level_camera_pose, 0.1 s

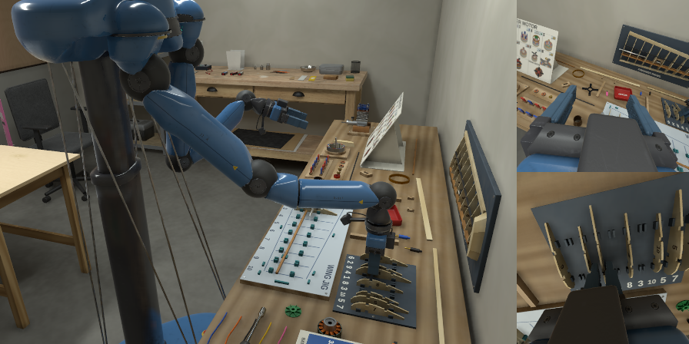R 306 715 970, 0 100 0, -33 0 -95, 14. L 156 442 1495, 94 34 -6, -6 0 -100, 94. Base. Camera 752, -1 40 92, 100 2 0
R576679492500600500467500405014 L539610624594534494494500400094 B500500500

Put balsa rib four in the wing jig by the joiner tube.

R576679492500600500467500405000
